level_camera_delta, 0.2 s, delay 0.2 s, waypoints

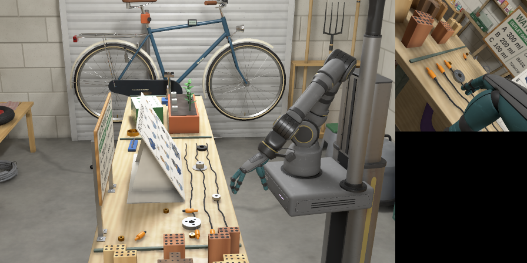R 163 663 1304, 0 100 0, -98 0 -20, 81, tips 13 -10 103, 18 89 104, 3 90 105. Base. Camera 766, 0 34 94, 100 0 0

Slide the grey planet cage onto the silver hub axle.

R500500500500500500500 B478443433
